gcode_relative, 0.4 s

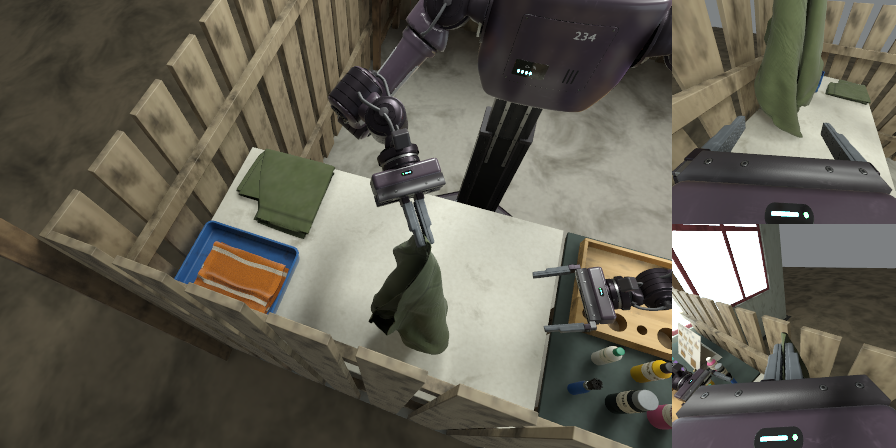R 593 -138 597, 78 55 -31, 57 -82 0, 4. L 514 139 293, 32 -88 -34, -94 -34 0, 110. Base. Camera 885 -120 1211, -39 -24 -89, -35 93 -9

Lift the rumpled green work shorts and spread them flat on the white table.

T1 G91 G1 X-0.4 Y-0.1 Z0.1 A0.0 B0.0 C0.0 S5.7
